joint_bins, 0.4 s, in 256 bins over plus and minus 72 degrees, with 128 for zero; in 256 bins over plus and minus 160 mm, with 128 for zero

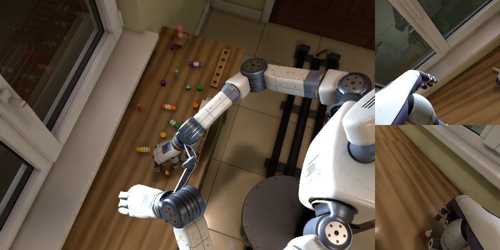R joints 64 12 -76 83 48 -59 45, 580 110 828, -10 18 -98, 87 50 0, 21, tips 15 21 124, 16 72 125, 6 43 74, -10 40 67, -21 39 60. L joints 96 59 -56 104 76 -100 39, 539 307 1172, 0 0 -100, -100 0 0, 96, tips 15 12 123, 21 -106 124, 4 -106 125, -13 -107 122, -28 -104 102. Torso joints 642. Base. Camera 380 467 2144, 13 -38 -92, -94 -33 1

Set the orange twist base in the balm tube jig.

124 127 124 123 124 136 128 57 128 128 128 128 128 128 128 128 128 128 128 128 128 128 128 128 128 128 128 128 128 128 255 128 128 128 128 128 128 128 128 128 128 128 128 128 128 128 128 128 128 128
